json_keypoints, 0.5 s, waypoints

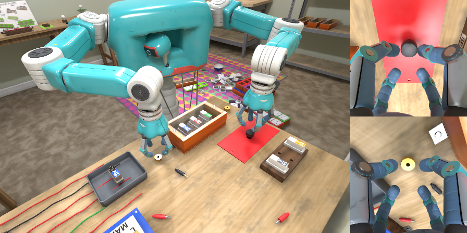R 518 -155 58, -1 0 -100, 82 57 0, 42, tips 0 -28 123, 28 0 123, 0 28 123, -27 0 123. L 533 162 66, -1 1 -100, 39 92 0, 36, tips 0 24 123, 25 0 123, 0 -25 123, -25 0 123. Base. Camera 914 -197 481, -76 20 -62, 30 95 -6
{"right": {"points": [518.6, -155.0, 177.7, 492.5, -172.6, 57.8, 543.4, -137.2, 57.5], "thumb": [0.0, -27.7, 123.0], "index": [27.6, 0.0, 123.3], "middle": [0.0, 27.8, 122.8], "ring": [-27.4, 0.0, 123.3]}, "left": {"points": [534.0, 161.7, 186.2, 544.3, 188.1, 66.2, 522.3, 136.6, 66.1], "thumb": [0.0, 24.5, 122.7], "index": [24.6, 0.0, 123.3], "middle": [0.0, -24.9, 122.7], "ring": [-25.1, 0.0, 123.2]}, "base": [0.0, 0.0, 0.000]}

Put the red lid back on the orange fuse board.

{"right": {"points": [518.7, -155.4, 175.7, 493.6, -173.8, 55.8, 542.9, -136.2, 55.7], "index": [27.5, 0.0, 123.4], "middle": [0.0, 28.3, 122.7], "ring": [-27.2, 0.0, 123.3]}, "left": {"points": [534.8, 161.2, 145.7, 546.3, 190.5, 25.8, 521.8, 133.1, 25.6], "thumb": [0.0, 28.5, 123.7], "index": [28.6, 0.0, 123.3], "middle": [0.0, -27.9, 123.7], "ring": [-28.1, 0.0, 123.2]}, "base": [-0.2, 0.0, 0.000]}
